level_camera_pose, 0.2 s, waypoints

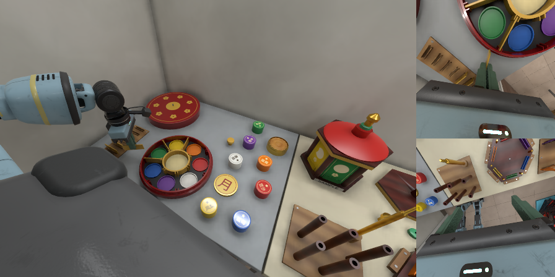R 401 258 -6, 0 100 1, 83 1 -56, 110. L -280 462 411, 0 100 1, 10 1 -100, 2. Base. Head 34 46. Camera 540, 0 72 69, 100 0 0
R600564249500600501583501444110 L430616353500600501510501400002 B500500500 E500500

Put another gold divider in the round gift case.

L435616347500600500526500403000 E499500
